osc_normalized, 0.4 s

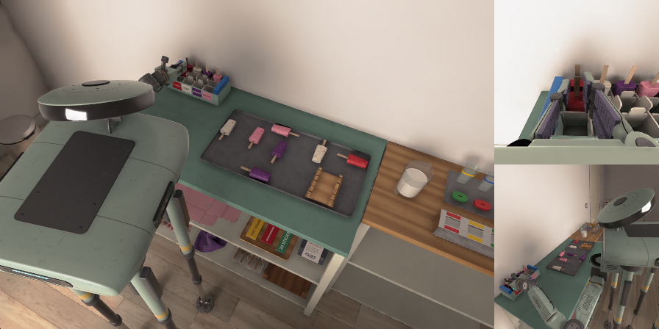R 879 120 113, 94 -21 -27, -22 -98 0, 21. Base. Camera -385 -463 1124, 60 12 -79, 22 -98 2

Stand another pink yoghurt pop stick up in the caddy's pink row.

[-0.174, -0.044, 0.133, 0.009, 0.052, 0.025, 0.53, 0.000, 0.000, 0.000]
